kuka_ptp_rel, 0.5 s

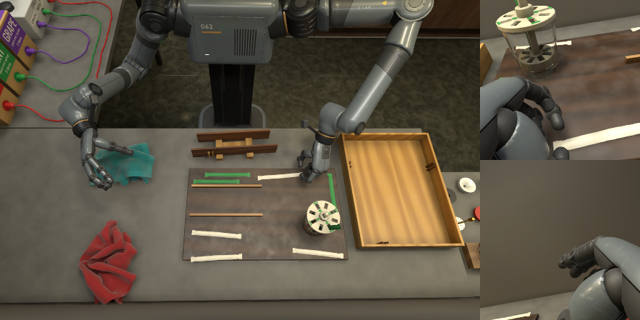R joints -8 28 26 128 78 -58 25, 524 -311 189, 36 81 -47, 92 -23 32, 96, tips 17 -13 122, 29 106 123, 6 107 125, -18 107 121. L joints 83 102 -110 123 -120 20 -97, 468 249 33, 5 -45 -89, -97 -25 7, 9, tips 17 -29 108, 26 -64 109, 6 -44 75, -13 -40 66. Torso joints 567. Base. Camera 843 26 945, -41 1 -91, -1 100 2

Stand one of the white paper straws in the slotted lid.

R: PTP_REL {A1 0.05, A2 0.04, A3 0.01, A4 -0.02, A5 -0.01, A6 -0.02, A7 0.07}
L: PTP_REL {A1 -3.54, A2 -5.02, A3 2.62, A4 -1.26, A5 -9.06, A6 1.16, A7 10.20}
L: GRIP(9.1)
